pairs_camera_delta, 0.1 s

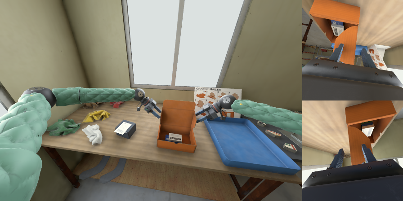R 318 123 706, -69 55 47, -17 51 -84, 55. L 60 100 749, 70 67 23, 21 -51 83, 55. Base. Camera 625, 0 -88 -48

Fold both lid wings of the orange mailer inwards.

R: position x=-7 y=-2 z=+3 rotation rx=+0.4 ry=-8.6 rz=-3.0 | L: position x=+9 y=+0 z=+0 rotation rx=-0.5 ry=+8.9 rz=+2.6 | base forward=+0 left=+0 turn_left=+0.0
